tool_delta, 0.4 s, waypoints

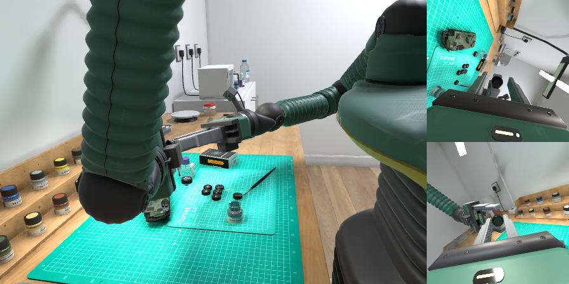R -77 187 558, -78 2 -62, -60 24 76, 30. L -97 187 542, 5 17 98, -16 -97 18, 54. Camera 358, -2 31 95, 100 5 0

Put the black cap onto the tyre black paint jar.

R497496487498494499494 L507493485500499508500
